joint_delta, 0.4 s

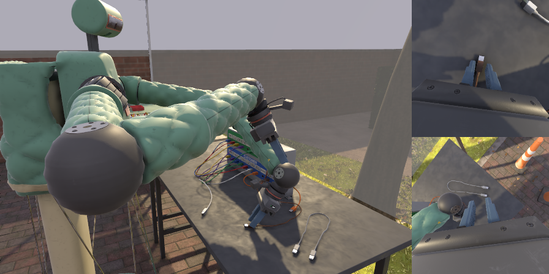R joints 129 91 -124 137 -116 86 -105, 570 -503 315, 44 -23 -87, -47 -88 0, 24. L joints 83 -15 -112 69 -61 83 60, 552 -370 24, -49 16 -85, 31 95 0, 24. Torso joints 718. Base. Camera 151 -1140 590, 28 92 -28, 96 -29 -2

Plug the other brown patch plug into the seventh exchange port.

L495498496495498499497476 B500500500
